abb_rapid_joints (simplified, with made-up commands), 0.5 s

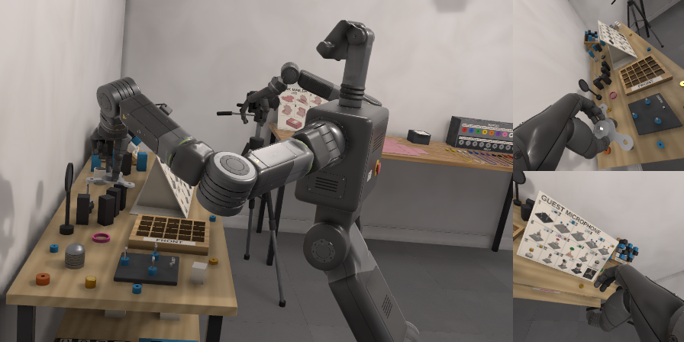R joints 92 87 -74 110 87 -71 15, 424 -421 313, 0 0 -100, 99 16 0, 45, tips 15 17 124, 24 77 125, 6 77 126, -10 41 66, -21 39 60. L joints 56 78 -34 95 105 -80 -32, 429 415 295, 0 1 -100, -69 73 0, 29, tips 15 -22 124, 24 -66 126, 6 -67 125, -10 -43 55, -22 -42 50. Torso joints 332. Base. Camera -297 1441 690, 33 -90 -27, -92 -38 14
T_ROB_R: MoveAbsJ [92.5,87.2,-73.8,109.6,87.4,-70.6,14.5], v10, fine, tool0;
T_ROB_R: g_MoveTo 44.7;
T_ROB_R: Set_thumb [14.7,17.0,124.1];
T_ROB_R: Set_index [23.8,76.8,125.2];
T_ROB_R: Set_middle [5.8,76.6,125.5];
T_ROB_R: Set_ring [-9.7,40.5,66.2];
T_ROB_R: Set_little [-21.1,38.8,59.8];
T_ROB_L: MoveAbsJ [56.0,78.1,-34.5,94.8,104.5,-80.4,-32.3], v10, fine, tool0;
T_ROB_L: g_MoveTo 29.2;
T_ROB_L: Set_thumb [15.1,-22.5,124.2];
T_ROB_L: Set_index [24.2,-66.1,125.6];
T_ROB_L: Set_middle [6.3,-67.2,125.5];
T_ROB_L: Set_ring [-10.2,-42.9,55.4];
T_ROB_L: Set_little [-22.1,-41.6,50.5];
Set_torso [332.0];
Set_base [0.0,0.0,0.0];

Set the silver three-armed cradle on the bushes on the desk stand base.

T_ROB_R: MoveAbsJ [92.1,89.3,-73.4,108.7,87.3,-70.7,14.2], v50, fine, tool0;
T_ROB_R: g_MoveTo 45.0;
T_ROB_R: Set_index [23.6,76.7,125.1];
T_ROB_R: Set_ring [-9.8,40.6,66.2];
T_ROB_R: Set_little [-20.9,38.7,59.9];
T_ROB_L: MoveAbsJ [43.6,76.0,-38.5,103.0,104.8,-68.3,-41.4], v300, fine, tool0;
T_ROB_L: g_MoveTo 14.6;
T_ROB_L: Set_thumb [15.9,-35.3,121.4];
T_ROB_L: Set_index [22.5,-61.1,124.1];
T_ROB_L: Set_middle [6.1,-59.8,123.1];
T_ROB_L: Set_ring [-10.6,-42.4,55.8];
T_ROB_L: Set_little [-21.8,-41.6,50.4];
Set_base [-0.1,-0.1,0.0];
